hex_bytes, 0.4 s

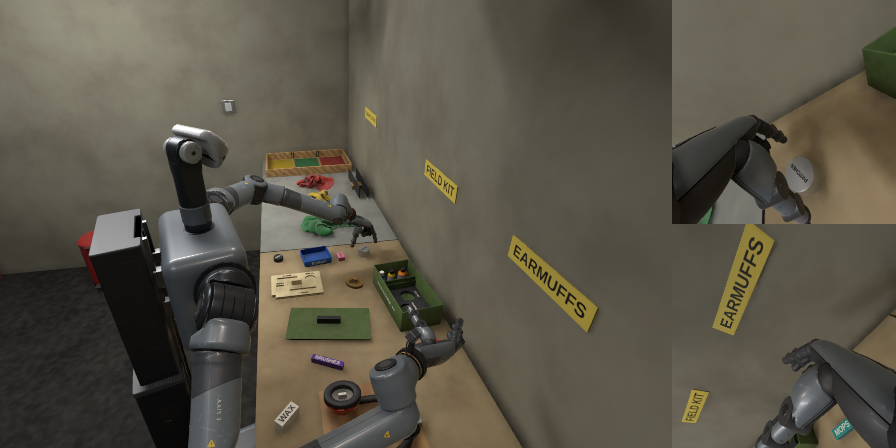R 219 602 643, 10 -4 99, 93 36 -8, 96, tips 17 -13 122, 29 106 123, 6 107 125, -18 107 121. L 111 844 1377, 2 100 -1, -92 1 -39, 62, tips 17 7 124, 28 -99 125, 6 -44 75, -13 -41 66. Base. Camera 1709, -1 48 88, 100 1 0

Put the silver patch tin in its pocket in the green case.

8008008008008008000008008008008008008008008008008008008007F08068478027F37E95B6800800800800800800800800800800800800800800800
